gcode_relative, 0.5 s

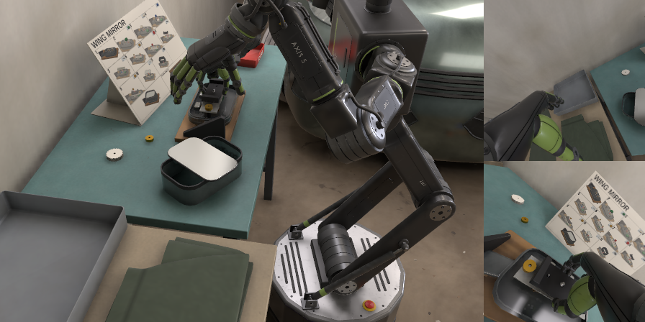R 437 -222 903, 0 -1 -100, 97 -26 0, 51, tips 15 15 124, 24 80 125, 6 80 125, -10 40 60, -21 40 55. L 459 382 1272, 0 0 -100, -100 0 0, 96, tips 15 12 123, 21 -106 124, 4 -106 125, -13 -107 122, -28 -104 102. Base. Camera 467 1227 1791, -7 -77 -63, -100 8 1

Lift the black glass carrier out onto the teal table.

T1 G91 G1 X2.7 Y1.8 Z38.9 A0.0 B0.0 C0.0 S35.6
T1 M100 (ring) 0.1 1.3 -2.2
T1 M100 (little) -0.5 1.6 -2.0
T2 G91 G1 X-0.3 Y-0.1 Z0.2
